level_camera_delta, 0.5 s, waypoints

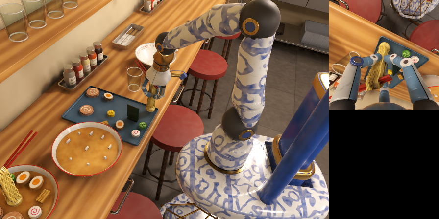R 39 731 845, -8 99 12, -45 7 -89, 11, tips 0 -15 146, 6 4 144, -15 10 145. Base. Camera 1721, 8 69 72, 99 -11 0

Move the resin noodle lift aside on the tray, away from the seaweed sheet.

R501514499500501500489t500511495i489494493m513489492 B500500500
